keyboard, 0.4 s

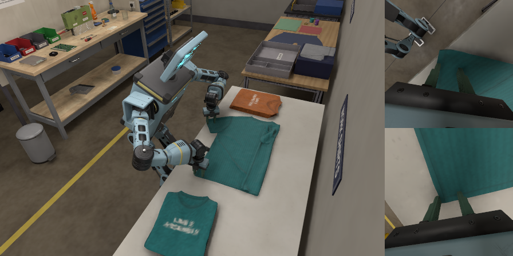R -4 1194 1018, 0 100 0, 91 -1 -42, 40. L 93 1195 1500, 0 100 0, 99 0 17, 39. Base. Camera 2013, -2 64 77, 100 3 0

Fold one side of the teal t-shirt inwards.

R> f4 L> f4
